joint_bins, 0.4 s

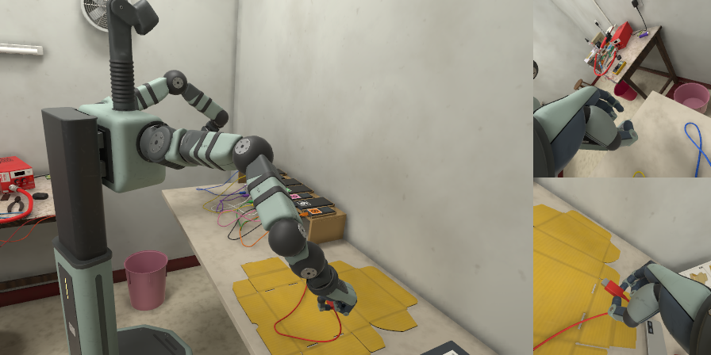R joints 154 75 -104 58 -72 -3 -7, 146 -732 112, 13 17 -98, 77 -64 -1, 5, tips 15 26 91, 16 50 92, 5 38 54, -8 36 47. L joints 124 -14 15 76 69 -71 108, 469 196 192, 7 11 -99, 83 -56 0, 11, tips 15 -23 90, 15 -56 92, 5 -37 62, -9 -34 55. Torso joints 752. Base. Camera -462 -1015 647, 72 61 -33, 66 -75 8

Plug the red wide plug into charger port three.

123 122 139 139 131 124 122 0 128 128 128 128 128 128 128 128 128 128 128 128 128 128 128 128 128 128 128 36 128 128 128 128 128 128 128 128 128 128 128 128 128 128 124 126
